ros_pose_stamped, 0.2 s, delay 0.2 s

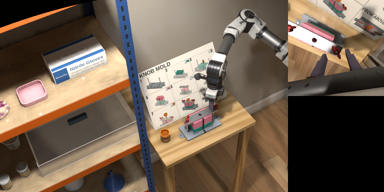R 625 216 138, 0 0 -100, -6 -100 0, 50. Base. Camera 405 1450 1611, 28 -61 -75, -94 -32 -9
pose: {position: {x: 0.6246, y: 0.2157, z: 0.1384}, orientation: {x: -1.000, y: 0.031, z: -0.001, w: 0.001}}
gripper: {position: 0.0499}
base: {forward: 0.0000, left: 0.0000, turn_left: 0.000}

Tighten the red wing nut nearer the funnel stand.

pose: {position: {x: 0.6549, y: 0.2503, z: 0.2008}, orientation: {x: -0.967, y: -0.254, z: 0.004, w: 0.001}}
base: {forward: -0.0001, left: 0.0001, turn_left: 0.000}
